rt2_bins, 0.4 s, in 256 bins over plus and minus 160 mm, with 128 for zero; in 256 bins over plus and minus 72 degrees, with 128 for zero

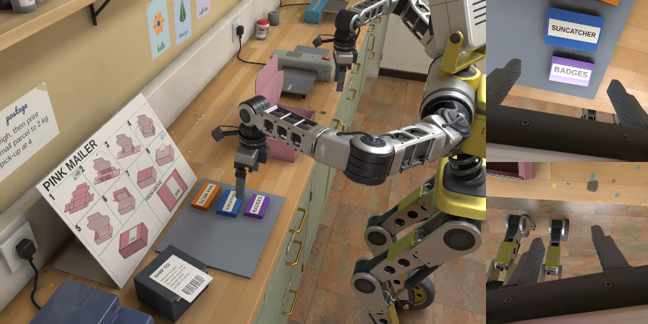R 376 -154 152, 0 0 -100, 33 -94 0, 60. L 480 389 112, 8 0 -100, 7 -100 0, 110. Base. Camera 132 1244 862, 31 -74 -60, -92 -39 0

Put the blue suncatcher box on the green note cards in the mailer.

0 128 128 128 128 128 128 117 158 129 90 128 128 132 1 128 128 128
